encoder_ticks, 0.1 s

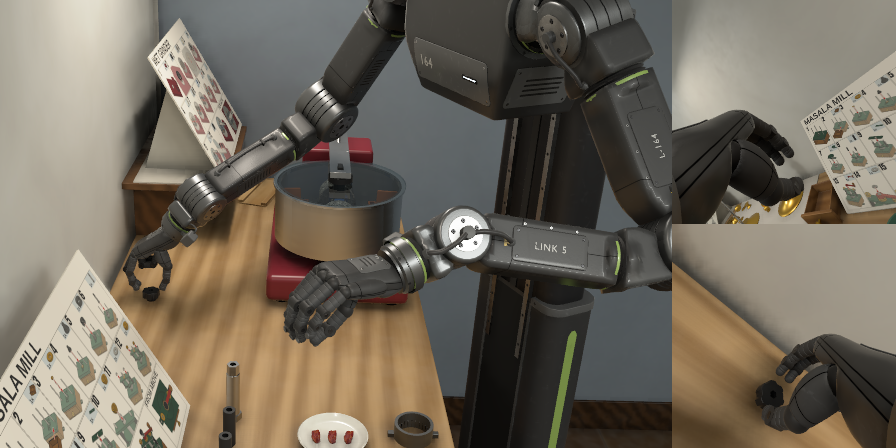R joints 12 29 -26 66 -1 -43 60, 502 -356 33, 0 0 -100, 87 -49 0, 35, tips 13 17 104, 20 64 105, 5 65 105, -8 34 55, -18 33 49. L joints -14 39 -1 121 3 -34 36, 501 310 303, 57 0 -82, -82 0 -57, 22, tips 12 -22 104, 18 -57 106, 3 -57 106, -11 -58 102, -23 -59 92. Torso joints 925. Base. Camera 860 1042 795, -43 -81 -40, -89 45 5
2179,2378,1748,2802,2041,1557,2727,35,13,17,104,20,64,105,5,65,105,-8,34,55,-18,33,49,1884,2489,2042,3424,2080,1665,2460,22,12,-22,104,18,-57,106,3,-57,106,-11,-58,102,-23,-59,92,925,0,0,2048

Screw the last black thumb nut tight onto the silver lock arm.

2188,2361,1746,2757,2022,1590,2733,28,13,20,104,20,61,105,5,60,105,-8,33,56,-18,33,50,1884,2489,2042,3424,2080,1665,2460,22,13,-22,104,18,-56,106,3,-57,106,-11,-58,102,-23,-59,92,925,0,0,2048
